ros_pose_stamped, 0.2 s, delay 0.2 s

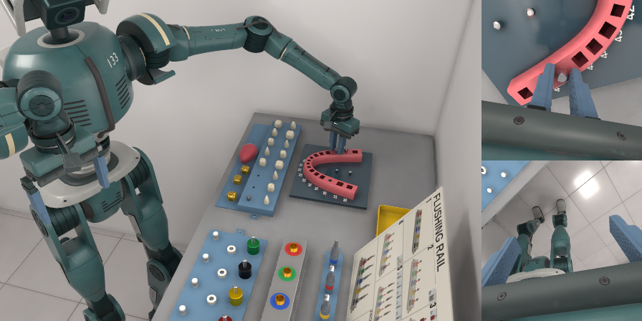R 358 -213 370, 0 0 -100, 0 -100 0, 110. L 427 588 55, 0 1 -100, -100 10 0, 19. Base. Camera 997 -460 923, -54 58 -62, 74 67 -3
right_pose: {position: {x: 0.3582, y: -0.2127, z: 0.3704}, orientation: {x: -1.000, y: 0.000, z: 0.000, w: 0.000}}
right_gripper: {position: 0.1100}
left_pose: {position: {x: 0.4270, y: 0.5883, z: 0.0547}, orientation: {x: -0.672, y: 0.741, z: 0.003, w: 0.002}}
left_gripper: {position: 0.0188}
base: {forward: 0.0000, left: 0.0000, turn_left: 0.000}

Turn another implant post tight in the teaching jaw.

right_pose: {position: {x: 0.3582, y: -0.2126, z: 0.3704}, orientation: {x: -1.000, y: 0.000, z: 0.000, w: 0.000}}
left_pose: {position: {x: 0.4268, y: 0.5883, z: 0.0550}, orientation: {x: -0.672, y: 0.741, z: 0.003, w: 0.002}}
left_gripper: {position: 0.0000}
